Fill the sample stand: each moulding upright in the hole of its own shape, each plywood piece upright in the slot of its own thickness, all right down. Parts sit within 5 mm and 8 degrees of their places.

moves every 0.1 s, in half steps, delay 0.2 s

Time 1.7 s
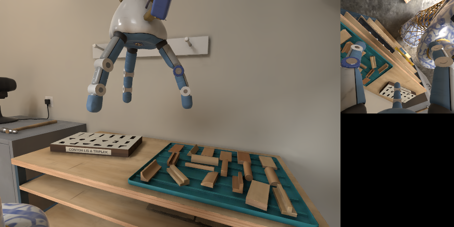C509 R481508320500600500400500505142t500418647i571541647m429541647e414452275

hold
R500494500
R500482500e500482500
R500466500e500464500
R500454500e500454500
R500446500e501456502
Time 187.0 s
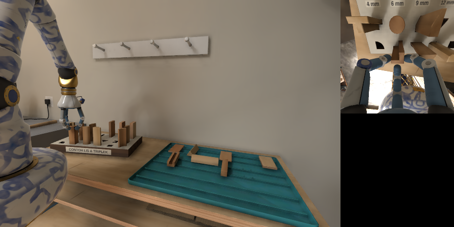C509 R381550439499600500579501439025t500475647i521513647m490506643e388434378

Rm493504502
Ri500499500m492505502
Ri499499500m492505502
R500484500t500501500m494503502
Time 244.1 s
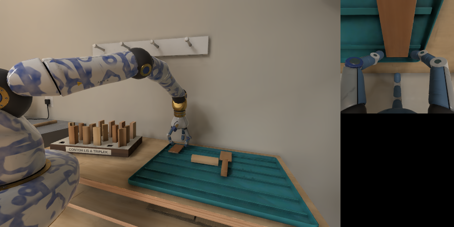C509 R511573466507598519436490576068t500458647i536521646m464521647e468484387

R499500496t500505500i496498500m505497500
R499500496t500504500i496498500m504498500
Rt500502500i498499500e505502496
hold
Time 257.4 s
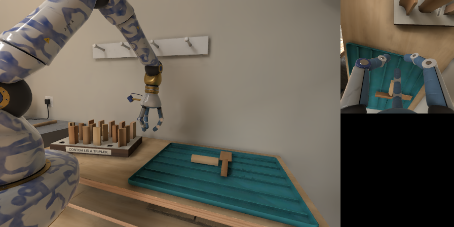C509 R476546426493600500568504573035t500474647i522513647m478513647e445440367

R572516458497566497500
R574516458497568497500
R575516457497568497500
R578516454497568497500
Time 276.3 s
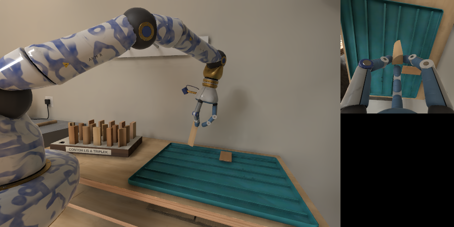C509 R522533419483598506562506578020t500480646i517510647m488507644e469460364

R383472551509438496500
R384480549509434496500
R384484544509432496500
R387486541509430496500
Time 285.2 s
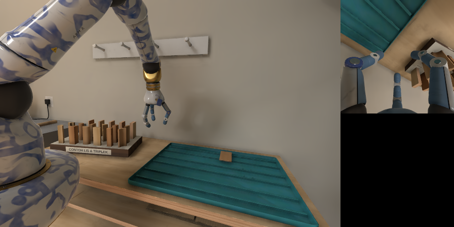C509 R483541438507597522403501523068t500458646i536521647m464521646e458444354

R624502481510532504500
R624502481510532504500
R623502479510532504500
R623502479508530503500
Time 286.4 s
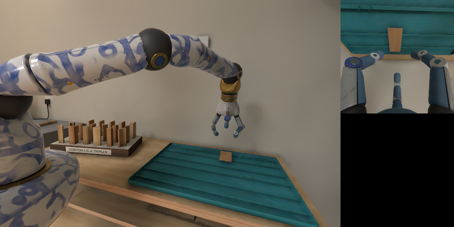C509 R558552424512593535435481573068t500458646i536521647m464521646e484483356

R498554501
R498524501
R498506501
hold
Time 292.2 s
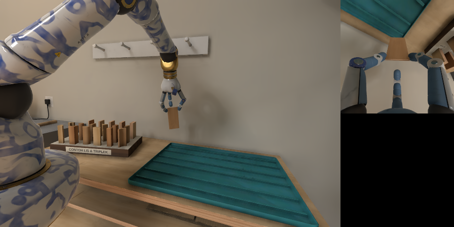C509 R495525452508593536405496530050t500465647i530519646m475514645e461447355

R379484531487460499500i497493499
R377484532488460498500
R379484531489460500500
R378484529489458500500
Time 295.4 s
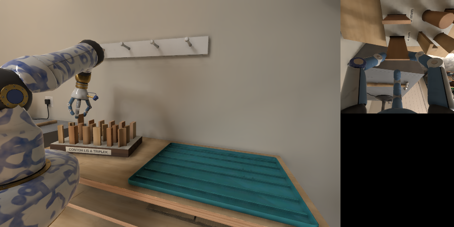C509 R367543482481598502440490421050t500465647i531518647m475514645e420473411

R500506500
R500508500
R500510500
R500510500
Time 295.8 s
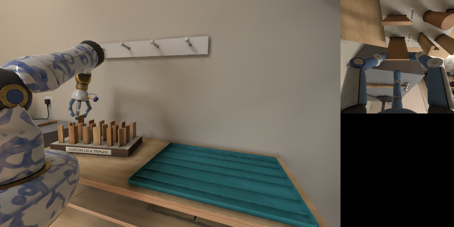C509 R367544482481598502440490421050t500465647i531518647m475514645e420474411

R502510499
R501510497
R499510498
R500510500
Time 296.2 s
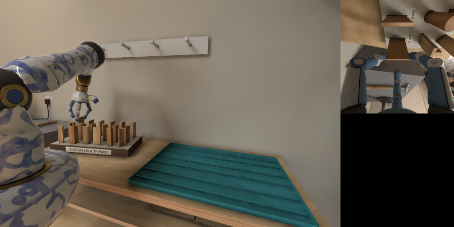C509 R367547482481598502440490421050t500465647i531518647m475514645e420475411

R500510500
R500510500
R500510500
hold
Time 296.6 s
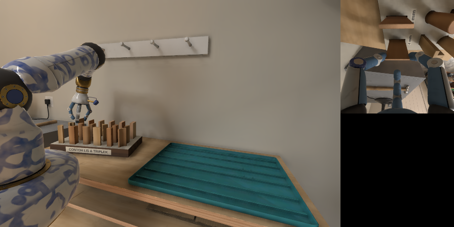C509 R367549482481598502440490421050t500465647i531518647m475514645e421475412

R500502500
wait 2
Rt500502499i498497499
Rt500499500i499500500
Ri501500500m499501500
Rt500498500i502501500m498501500
Rt500498500m497502500
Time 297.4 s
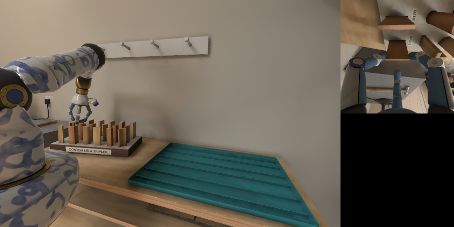C509 R367550482481598502440490421052t500464647i531519647m475515645e421476412

Rt500497500i503501500m497502500
Rm497502500
Ri501500500m495503501
R500486500m495503501
R500462500
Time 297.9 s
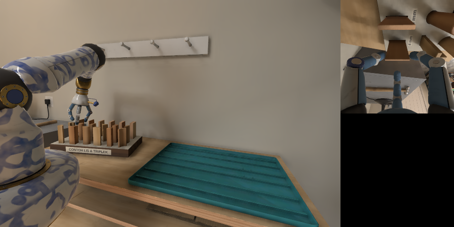C509 R367551482481598502440490421059t500461647i534520647m471517645e421476412

R496436495501500497500m497502501
R487416490500500494500
R468422474498500490500t500494500i505502500m494503501
R444448451499500486500t500489500i510505500m490506500
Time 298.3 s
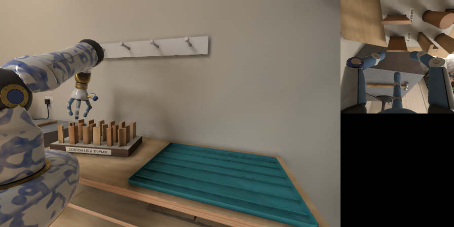C509 R367541482482598503440491421062t500461647i534520647m467519646e420473411

R428470434498500484500t500487500i511506500m489507500e459466484
R422480430498500484500
R421484431497500486500t500496500
R420486429497500488500m498501500
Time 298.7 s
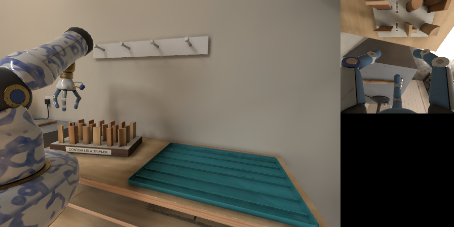C509 R355531471492600502439496421083t500449647i543525647m457525647e412464407

R429488436499500492500
R445490449499500496500
R465492467
R485496484
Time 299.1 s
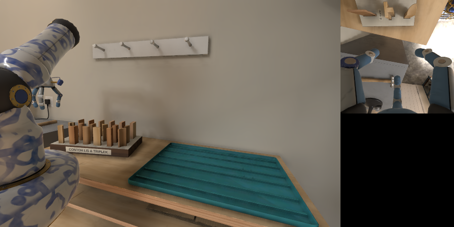C509 R339528457500600501438501421089t500447647i545526647m455527647e401459404

hold
hold
hold
hold
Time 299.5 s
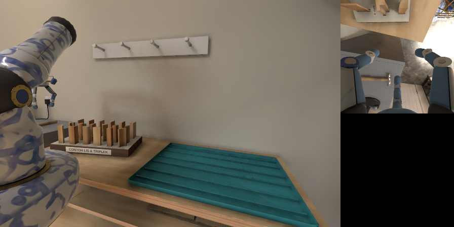C509 R336527454500600500438500421089t500447647i545526647m455527647e399458402

hold
hold
hold
hold
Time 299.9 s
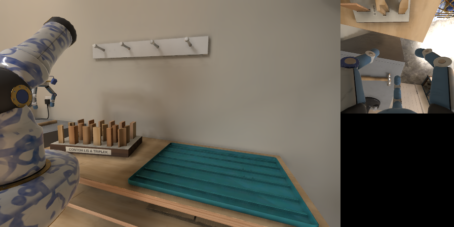C509 R336527454500600500438500421089t500447647i545526647m455527647e399458403

hold
hold
hold
hold
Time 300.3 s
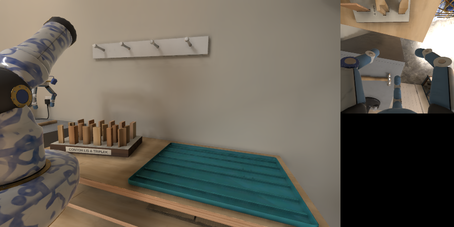C509 R336527454500600500438500421089t500447647i545526647m455527647e399458403

done
